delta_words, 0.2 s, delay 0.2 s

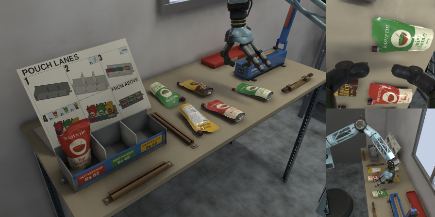R 334 524 1106, 13 98 -13, 72 -18 -67, 35, tips 0 -30 158, 30 125 156, 0 28 160, -30 125 157. Base. Camera 642, 0 56 83, 100 0 0

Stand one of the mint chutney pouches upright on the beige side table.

R right 28 down 53 away 23 cw 2 close 1t500500500i500500500m500500500r500500500 B500500500
